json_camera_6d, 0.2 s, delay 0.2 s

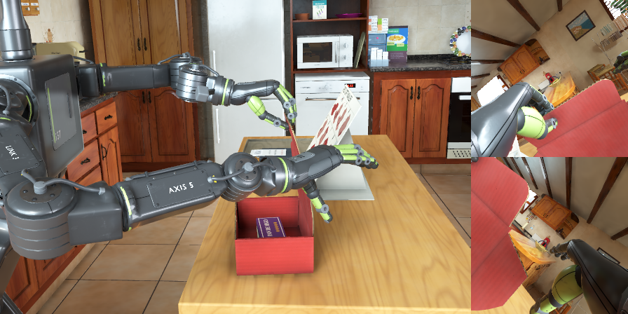R 196 57 943, 71 57 41, 57 -81 14, 96, tips 15 -12 123, 21 106 124, 4 106 125, -13 107 122, -28 104 102. L 114 -76 1139, 66 74 13, -75 64 19, 0, tips 15 -38 124, 21 -52 124, 4 -52 125, -13 -52 122, -28 -56 110. Base. Camera 518, -4 -96 -27
{"right": {"position": [0.196, 0.057, 0.943], "rotation": [-0.412, -0.136, 0.901, 0.572, -0.808, 0.139], "gripper": 0.096, "thumb": [0.015, -0.012, 0.123], "index": [0.021, 0.106, 0.124], "middle": [0.004, 0.106, 0.125], "ring": [-0.013, 0.107, 0.122], "little": [-0.028, 0.104, 0.102]}, "left": {"position": [0.114, -0.076, 1.139], "rotation": [-0.053, 0.226, -0.973, -0.746, 0.639, 0.189], "gripper": 0.000, "thumb": [0.015, -0.038, 0.124], "index": [0.021, -0.052, 0.124], "middle": [0.004, -0.052, 0.125], "ring": [-0.013, -0.052, 0.122], "little": [-0.028, -0.056, 0.110]}, "base": [0.000, 0.000, 0.000]}

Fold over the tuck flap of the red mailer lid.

{"right": {"position": [0.196, 0.057, 0.943], "rotation": [-0.412, -0.137, 0.901, 0.573, -0.808, 0.139], "gripper": 0.096, "thumb": [0.015, -0.012, 0.123], "index": [0.021, 0.106, 0.124], "middle": [0.004, 0.106, 0.125], "ring": [-0.013, 0.106, 0.122], "little": [-0.028, 0.104, 0.103]}, "left": {"position": [0.099, -0.058, 1.145], "rotation": [-0.046, 0.234, -0.971, -0.580, 0.785, 0.217], "gripper": 0.000, "thumb": [0.017, -0.057, 0.116], "index": [0.020, -0.044, 0.121], "middle": [0.005, -0.047, 0.123], "ring": [-0.013, -0.048, 0.120], "little": [-0.027, -0.052, 0.108]}, "base": [0.000, 0.000, 0.000]}
